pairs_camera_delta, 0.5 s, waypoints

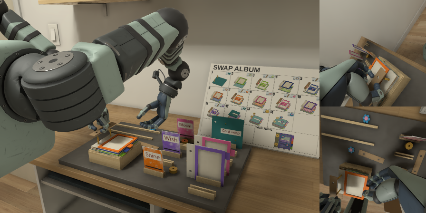R -59 44 889, -86 47 -22, 35 84 40, 13, tips 13 26 105, 18 52 106, 3 52 105, -10 53 102. L -195 82 876, 12 90 41, -85 -12 52, 9, tips 15 -23 91, 15 -54 92, 5 -37 56, -8 -35 51. Base. Camera 470, -3 -94 -33

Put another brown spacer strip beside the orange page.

R: position x=+19 y=+10 z=-38 rotation rx=+20.3 ry=-0.5 rz=-7.3 grip=-1 thumb thumb_x=+0 thumb_y=+0 thumb_z=+0 index index_x=+0 index_y=+1 index_z=+0 middle middle_x=+0 middle_y=-1 middle_z=+0 ring ring_x=+0 ring_y=+0 ring_z=+0 | L: position x=+1 y=+0 z=+0 rotation rx=+0.0 ry=+0.0 rz=+0.0 grip=-4 thumb thumb_x=-1 thumb_y=-2 thumb_z=-1 index index_x=+0 index_y=+4 index_z=-2 middle middle_x=+0 middle_y=+0 middle_z=-1 ring ring_x=+0 ring_y=+0 ring_z=+0 | base forward=+0 left=+0 turn_left=+0.0
